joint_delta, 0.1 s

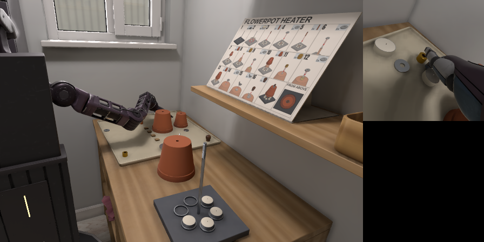R joints -7 58 34 72 20 -72 60, 313 -708 794, 13 -8 -99, 1 -100 8, 4, tips 47 87 62, 19 96 101, 3 110 99, -12 99 99, -34 103 71. Torso joints 571. Base. Camera -887 -107 1319, 79 -50 -37, -52 -85 5

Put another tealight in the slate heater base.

R470465518568456497542499t500500500i500500500m500500500r500500500l500499501
